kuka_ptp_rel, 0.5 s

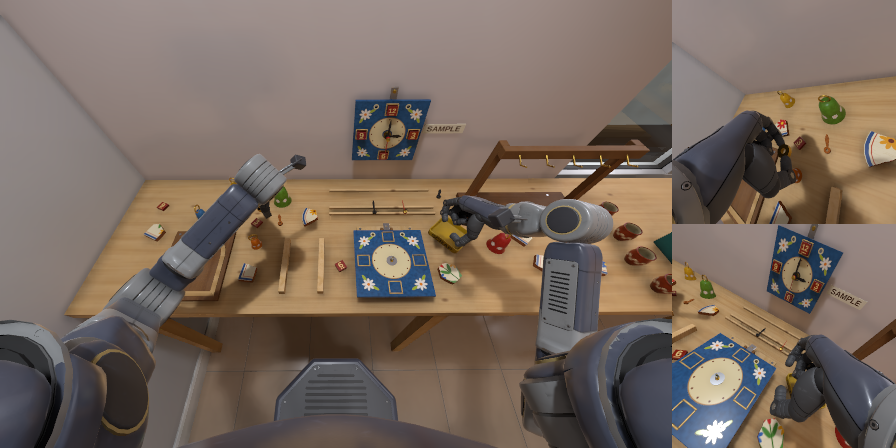R joints 81 30 -59 112 58 -87 -3, 435 -267 990, -1 34 -94, 98 17 6, 19, tips 17 23 107, 17 71 107, 6 43 74, -9 40 66, -21 39 59. L joints 33 46 -67 100 6 -109 76, 513 198 968, 0 0 -100, -73 -69 -1, 7, tips 17 -31 106, 18 -62 108, 6 -44 65, -10 -42 57, -22 -42 52. Torso joints 637. Base. Head 0 55. Camera 105 0 1487, 57 0 -82, 0 -100 0

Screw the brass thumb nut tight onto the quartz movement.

R: PTP_REL {A1 0.07, A2 -0.14, A3 -0.09, A4 0.03, A5 -0.11, A6 0.03, A7 -0.08}
R: GRIP(19.0)
L: PTP_REL {A1 -6.75, A2 9.45, A3 -10.28, A4 0.70, A5 11.77, A6 -5.31, A7 18.45}
L: GRIP(0.0)
